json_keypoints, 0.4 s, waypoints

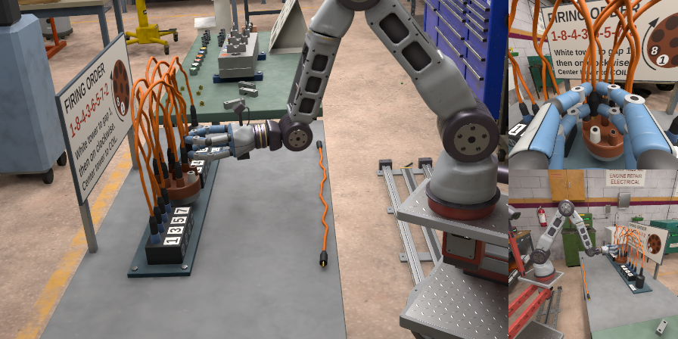R 665 -543 185, 67 -74 -2, -74 -67 -1, 3, tips 19 -8 148, 18 11 148, -18 13 146, -18 -12 146. Base. Camera 1684 408 773, -72 -54 -43, -57 82 -8
{"arm": {"points": [584.9, -453.7, 187.2, 673.7, -535.2, 185.5, 656.4, -550.8, 185.4], "thumb": [18.6, -8.3, 148.1], "index": [18.4, 11.0, 148.1], "middle": [-18.4, 12.6, 145.6], "ring": [-18.4, -11.9, 145.6]}, "base": [0.0, 0.0, 0.000]}

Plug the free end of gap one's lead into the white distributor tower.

{"arm": {"points": [587.4, -456.6, 173.8, 674.9, -539.2, 169.8, 660.0, -552.6, 170.0], "thumb": [18.6, 21.2, 129.9], "index": [18.4, -29.4, 121.4], "middle": [-18.4, -21.5, 125.0], "ring": [-18.4, 22.2, 125.3]}, "base": [-0.2, -0.1, 0.000]}
